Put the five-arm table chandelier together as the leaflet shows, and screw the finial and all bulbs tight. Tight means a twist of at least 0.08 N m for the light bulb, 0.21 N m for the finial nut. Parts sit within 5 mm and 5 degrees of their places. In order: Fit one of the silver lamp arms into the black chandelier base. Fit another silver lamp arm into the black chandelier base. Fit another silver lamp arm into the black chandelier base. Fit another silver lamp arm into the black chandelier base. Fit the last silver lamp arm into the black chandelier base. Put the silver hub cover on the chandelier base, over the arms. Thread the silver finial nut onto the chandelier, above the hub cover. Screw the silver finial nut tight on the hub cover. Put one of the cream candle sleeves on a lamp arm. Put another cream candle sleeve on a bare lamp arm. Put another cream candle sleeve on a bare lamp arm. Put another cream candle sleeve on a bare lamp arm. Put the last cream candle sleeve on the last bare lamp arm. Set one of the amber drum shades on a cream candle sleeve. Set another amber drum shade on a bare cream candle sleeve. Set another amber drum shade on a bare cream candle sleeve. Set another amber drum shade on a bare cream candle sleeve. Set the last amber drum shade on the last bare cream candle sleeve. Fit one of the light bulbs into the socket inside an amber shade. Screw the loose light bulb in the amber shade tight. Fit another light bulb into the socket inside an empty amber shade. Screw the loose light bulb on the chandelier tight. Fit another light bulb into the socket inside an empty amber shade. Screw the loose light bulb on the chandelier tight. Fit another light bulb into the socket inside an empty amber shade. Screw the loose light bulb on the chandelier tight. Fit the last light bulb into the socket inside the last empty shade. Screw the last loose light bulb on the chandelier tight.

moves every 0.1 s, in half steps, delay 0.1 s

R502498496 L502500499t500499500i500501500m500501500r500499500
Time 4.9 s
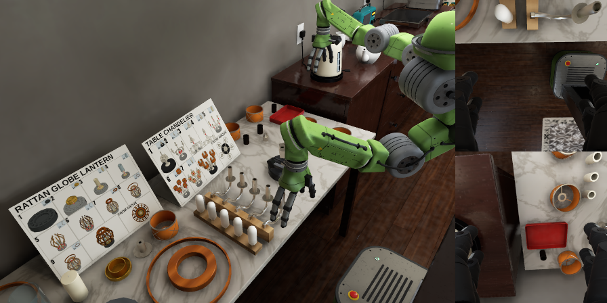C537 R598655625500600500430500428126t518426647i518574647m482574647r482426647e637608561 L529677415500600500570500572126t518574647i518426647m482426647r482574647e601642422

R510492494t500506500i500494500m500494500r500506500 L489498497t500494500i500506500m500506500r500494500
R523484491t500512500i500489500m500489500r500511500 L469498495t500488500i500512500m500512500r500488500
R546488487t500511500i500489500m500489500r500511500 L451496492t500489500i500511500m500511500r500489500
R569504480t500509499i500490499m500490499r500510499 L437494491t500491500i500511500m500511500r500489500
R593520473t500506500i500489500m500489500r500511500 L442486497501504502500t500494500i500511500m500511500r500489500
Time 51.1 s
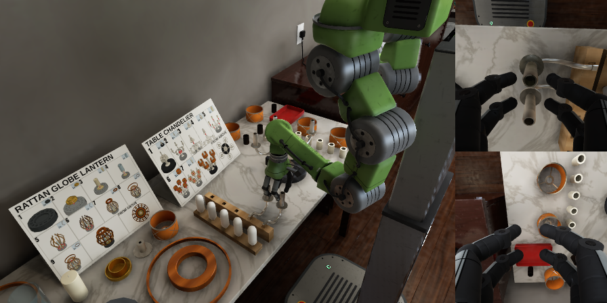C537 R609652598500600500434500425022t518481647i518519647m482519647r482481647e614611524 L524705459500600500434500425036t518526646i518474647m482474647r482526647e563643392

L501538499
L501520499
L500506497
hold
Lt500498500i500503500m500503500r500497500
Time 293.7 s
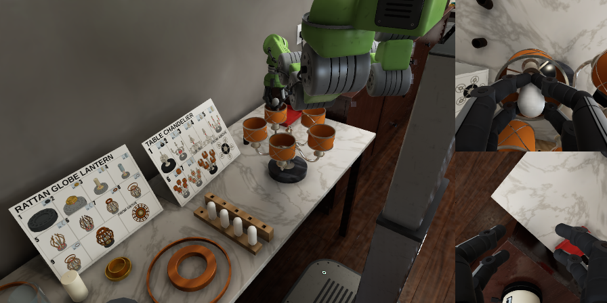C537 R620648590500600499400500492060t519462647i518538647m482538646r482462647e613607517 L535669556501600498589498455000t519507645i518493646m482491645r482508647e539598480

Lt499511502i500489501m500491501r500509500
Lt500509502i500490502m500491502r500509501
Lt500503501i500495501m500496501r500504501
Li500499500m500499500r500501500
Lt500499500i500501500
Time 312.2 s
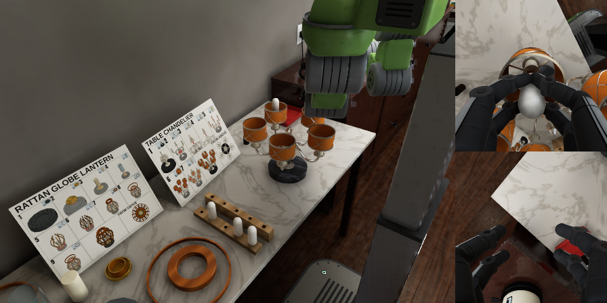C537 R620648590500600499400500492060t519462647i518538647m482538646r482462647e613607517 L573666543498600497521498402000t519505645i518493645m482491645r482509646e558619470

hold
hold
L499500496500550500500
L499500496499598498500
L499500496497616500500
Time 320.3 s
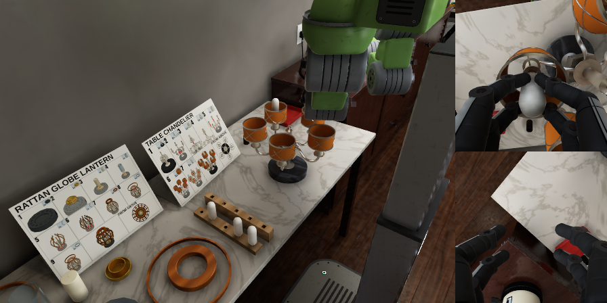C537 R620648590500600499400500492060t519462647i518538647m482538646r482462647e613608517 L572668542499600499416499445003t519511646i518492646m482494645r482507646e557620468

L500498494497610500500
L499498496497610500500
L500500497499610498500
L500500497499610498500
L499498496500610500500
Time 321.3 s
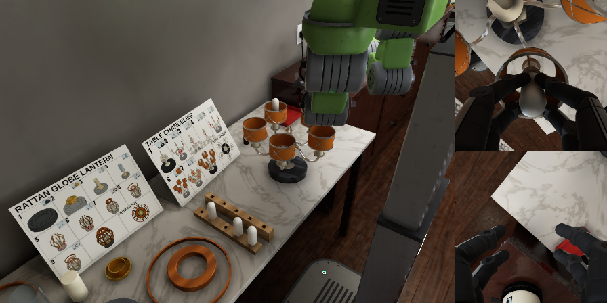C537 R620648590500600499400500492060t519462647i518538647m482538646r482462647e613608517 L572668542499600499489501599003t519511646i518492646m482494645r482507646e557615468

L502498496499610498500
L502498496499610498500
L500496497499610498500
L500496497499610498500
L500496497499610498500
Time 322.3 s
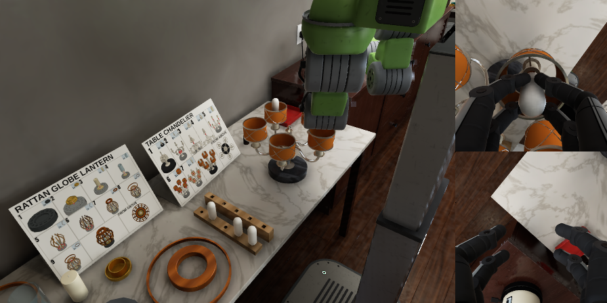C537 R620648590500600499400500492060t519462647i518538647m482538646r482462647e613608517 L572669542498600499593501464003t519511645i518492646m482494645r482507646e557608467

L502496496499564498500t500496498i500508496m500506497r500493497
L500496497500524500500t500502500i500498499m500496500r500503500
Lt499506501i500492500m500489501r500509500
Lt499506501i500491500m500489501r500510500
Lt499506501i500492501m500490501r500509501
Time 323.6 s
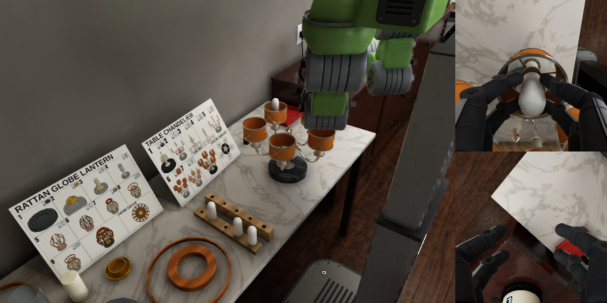C537 R620648590500600499400500492060t519462647i518538647m482538646r482462647e613608517 L572668542498600499572501431019t518518647i518483647m482482647r482518647e557606467

L500498497503392500500
L499500496503390500500
L499500496501390502500
L500498497501392502500
L500498497503392500500
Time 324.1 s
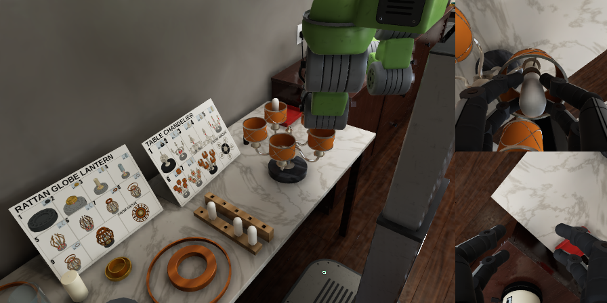C537 R620648590500600499400500492060t519462647i518538647m482538646r482462647e613608517 L572668542498600499598502518019t518518647i518483647m482483647r482517647e557610467

L500498497503390500500
L502498496501388502500
L500498497501390502500
L500498497501390502500
L499498496501390502500
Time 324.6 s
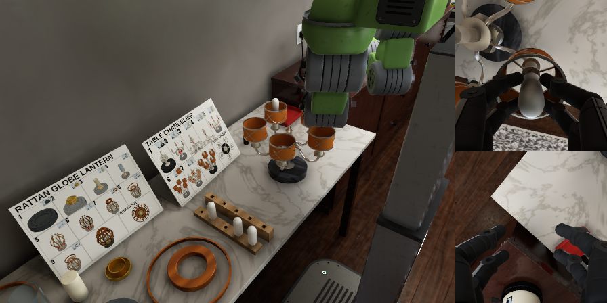C537 R620648590500600499400500492060t519462647i518538647m482538646r482462647e613608517 L572668542499600499536501593019t518518647i518483647m482483647r482517647e557614467

L502498496501390502500
L500498497503390500500
L500498497503392500500
L499498496501392502500
L499498496501390502500
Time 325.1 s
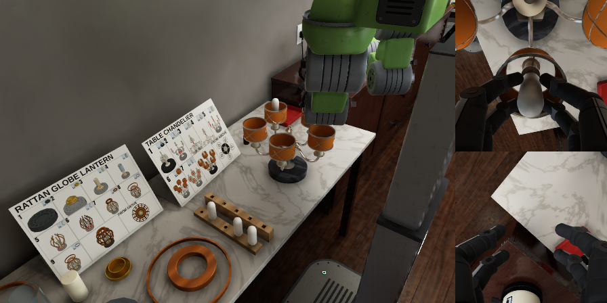C537 R620648590500600499400500492060t519462647i518538647m482538646r482462647e613608517 L572668542499600499439500580019t518518647i518483647m482483647r482517647e557617468

L500498497501390502500
L500500497501390502500
L502498496503390500500
L500498497503390500500
L499498496501390502500
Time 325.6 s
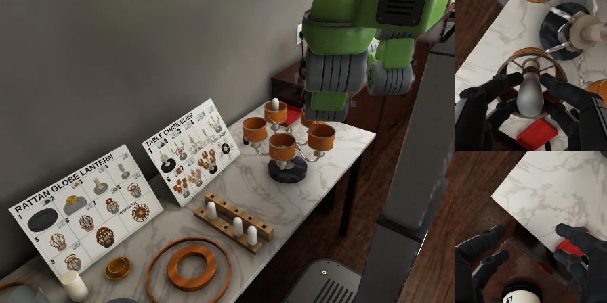C537 R620648590500600499400500492060t519462647i518538647m482538646r482462647e613608517 L573668542498600499401498489019t518518647i518483647m482483647r482517647e557619468

L499498496501390502500
L500498497503390500500
L500500497503390500500
L500498497503390500500t500497500i500503500m500503500r500497500
L500496497501390502500t500494500i500505500m500505500r500495500
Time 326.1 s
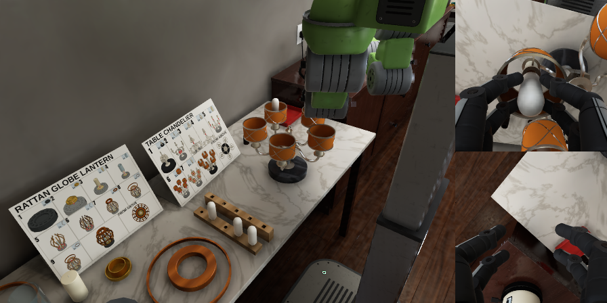C537 R620648590500600499400500492060t519462647i518538647m482538646r482462647e613608517 L572668542498600499457498410019t518518647i518483647m482483647r482517647e557621468

L500498494501398502500i500505500m500505500r500495500
L500498494503436500500t500494500i500505500m500505500r500495500
L499498496502476499500t500500499i500505500m500505500r500495500
L499498496500496500500i500501500m500506500r500494500
L500498497t500502500m500500499r500494500
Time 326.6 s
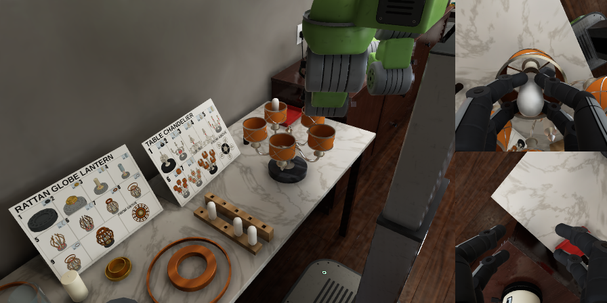C537 R620648590500600499400500492060t519462647i518538647m482538646r482462647e613608517 L572668542499600499525500403007t518511647i518488647m482488647r482511647e557622468

Lt500499500i500502499m500502499r500498499
Lt500495499i500508498m500507497r500493497
L499498496500508500500t500493498i500511496m500511496r500490495
L500498497500546500500r500490495
L500498497499586498500t500494497i500511495m500510496r500489495
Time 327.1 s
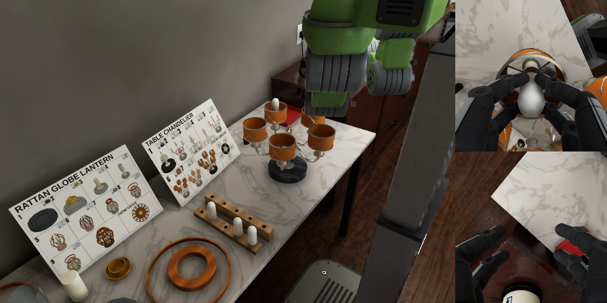C537 R620648590500600499400500492060t519462647i518538647m482538646r482462647e613608517 L572668542498600499523499403005t518511646i518490647m482492646r482508647e557621468

L500498497499606498500t500494497i500512495m500510496
L499498496499610498500t500493497i500513495m500511495r500488495
L500498494499610498500t500492497i500514494m500512495r500486494
L499498496498610501500
L500498497498610501500m500512494
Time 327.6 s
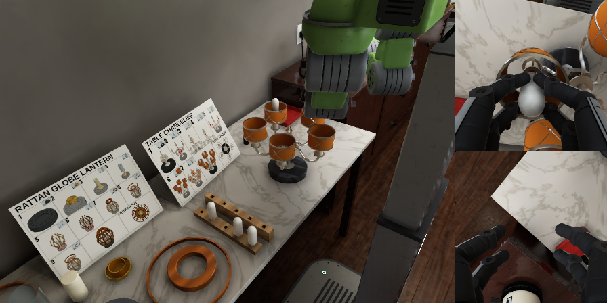C537 R620648590500600499400500492060t519462647i518538647m482538646r482462647e613608517 L572668542499600499437499422002t519510646i518491646m482493646r482508646e557620468

L500500497499610498500m500513494
L499500496499610498500
L499498496499610498500
L499498496497610500500
L499498496497610500500
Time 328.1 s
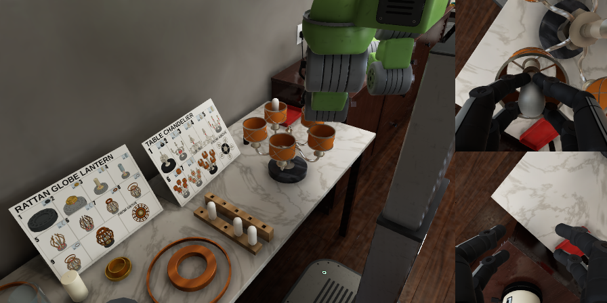C537 R620648590500600499400500492060t519462647i518538647m482538646r482462647e613608517 L572668542499600499401499514001t519509646i518491646m482493646r482507647e557619468

L502500496499610498500
L500500497500610500500
L499498496500610500500
L499498496499610498500
L499498496499610498500
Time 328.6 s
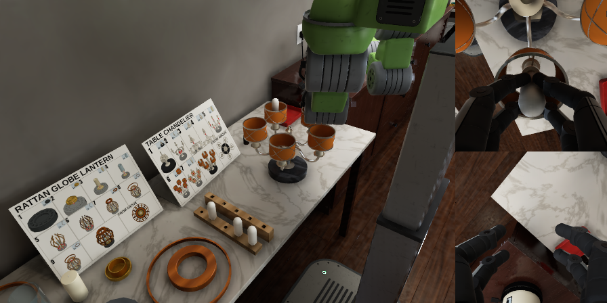C537 R620648590500600499400500492060t519462647i518538647m482538646r482462647e613608517 L572669542498600499460500592001t519509646i518492646m482494646r482508647e557617468

L499498496499610498500
L500498497500610500500
L500498497500610500500
L502498496499610498500
L499498496497608500500
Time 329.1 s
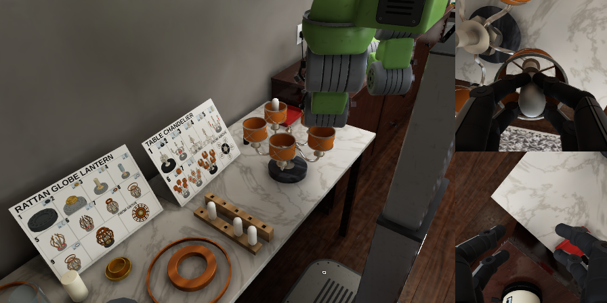C537 R620648590500600499400500492060t519462647i518538647m482538646r482462647e613608517 L572669542498600499558501582001t519509646i518492646m482494646r482508647e557614467

L500498497499610498500
L500498497499610498500
L500498497500610500500
L502498496500610500500t499494497i501513494m501512494r501486493
L502498496499610498500
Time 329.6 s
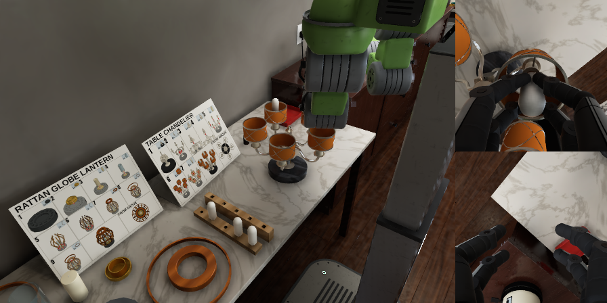C537 R620648590500600499400500492060t519462647i518538647m482538646r482462647e613608517 L572669542498600499600502494001t519509646i518492646m482494646r482508647e557610467

L500498497499602498500t499495498i501510496m501509496r501489495
L500498497499564498500t500498500i500503499m500503499r500496499
L502498496500524500500t500501500i500499500m500499500r500501500
Lt500501500i500499500m500499500r500501500
L499498496t500502500i500499500m500498500r500502500
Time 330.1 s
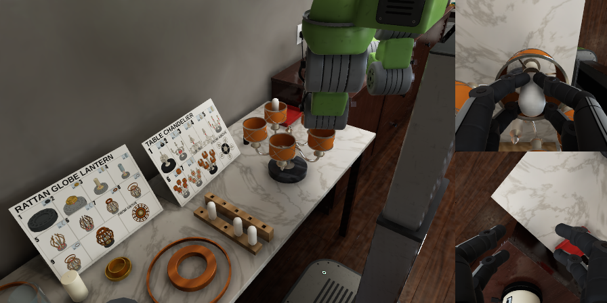C537 R620648590500600499400500492060t519462647i518538647m482538646r482462647e613608517 L572669542498600499572501431003t519510646i518490647m482493646r482509647e557607467

Lt500503500i500498500m500498500r500502500
Lt500506500i500494500m500492500r500508500
Lt499508500i500492499m500490500r500509499
Lt499505500i500492499
Lt499501500i500497500m500496500r500503500
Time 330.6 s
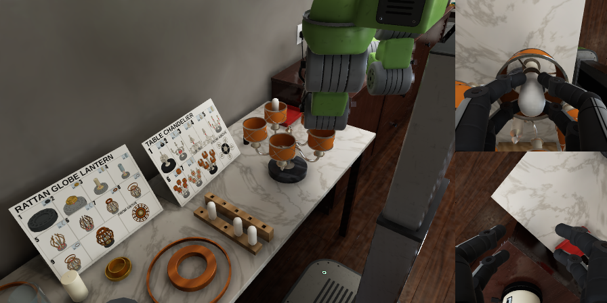C537 R620648590500600499400500492060t519462647i518538647m482538646r482462647e613608517 L572669542498600499572501431015t519516646i518485647m482486646r482515647e557608467

hold
Lm500501500r500499500
Li500501500r500499500
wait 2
L500498497500452500500
L500498497501404502500
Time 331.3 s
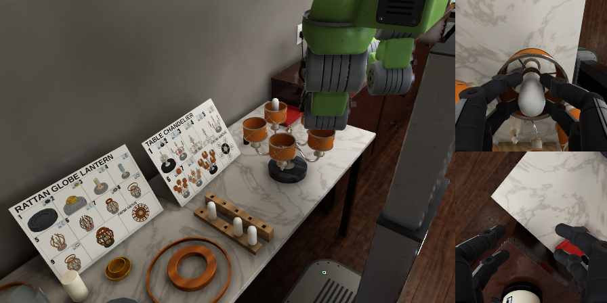C537 R620648590500600499400500492060t519462647i518538647m482538646r482462647e613608517 L572669542498600499575501434019t518518646i518482646m482483646r482518646e557608467

L500498497503384500500
L500498494503382500500
L499498496501382502500
L500498497501384502500
L500498497501384502500
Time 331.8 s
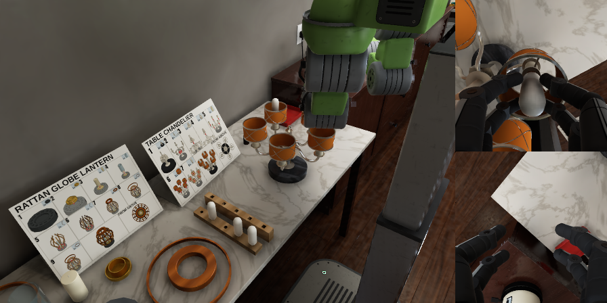C537 R620648590500600499400500492060t519462647i518538647m482538646r482462647e613608517 L572669542498600499594502534019t518518646i518482646m482483646r482518646e557611467

L502498496503384500500
L500498497504384502500
L499500496501384502500t500498500i500502500m500502500r500498500
L500498497501382502500t500496500i500505500m500504500r500495500
L500498497501390502500
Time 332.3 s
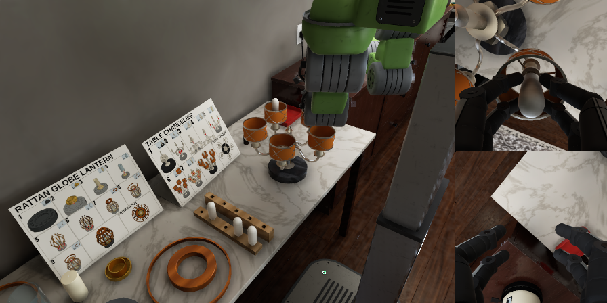C537 R620648590500600499400500492060t519462647i518538647m482538646r482462647e613608517 L572669542499600499514501599017t518516646i518483646m482484646r482517646e557615467

L500498497501432502500t500496500i500505500m500504500r500495500
L500500494500476500500t500496500i500505500m500504500r500495500
L500498494500496500500t500496500i500505500m500504500r500495500
L499498496t500496500i500505500m500505500r500501500
L500500497500508500500t500496500i500500499m500505500
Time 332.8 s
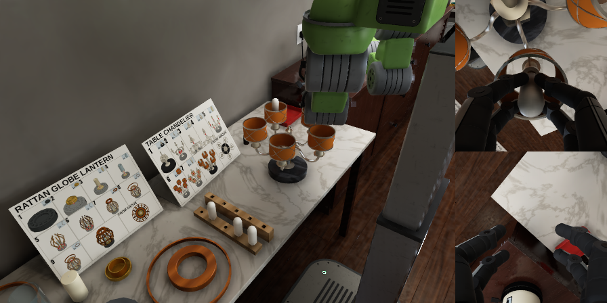C537 R620648590500600499400500492060t519462647i518538647m482538646r482462647e613608517 L572669542498600499472500596005t518511646i518490647m482488647r482511647e557617467

L500500497500546500500t500495500i500499499m500506499
L499498496499588498500t500495500i500499500m500506500
L499500496499608498500t500498499i500505499m500505498r500494498
L500500497499610498500t499495497i500511496m500509495r500489496
L500500497499610498500t499492495i500515494m500513493r500485494
